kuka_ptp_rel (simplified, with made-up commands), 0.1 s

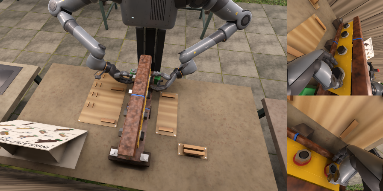R joints 2 70 -41 134 97 -45 126, 330 -65 110, 0 100 -1, -16 -1 -99, 46, tips 17 15 123, 26 78 124, 6 78 124, -13 41 65. L joints -18 66 -42 135 70 -4 79, 334 66 115, 0 -100 0, -80 0 60, 48, tips 17 -14 124, 26 -78 125, 6 -78 125, -13 -40 66. Torso joints 707. Base. Camera 840 88 795, -51 -8 -86, -15 99 0

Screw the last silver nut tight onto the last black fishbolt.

R: PTP_REL {A1 -4.74, A2 -0.44, A3 -0.81, A4 0.84, A5 -10.41, A6 8.31, A7 -5.02}
R: GRIP(45.6)
L: PTP_REL {A1 0.90, A2 -0.52, A3 1.97, A4 0.65, A5 1.12, A6 -7.51, A7 7.95}
L: GRIP(46.6)
SET_base({forward 0.0, left 0.0, turn_left 0.04})
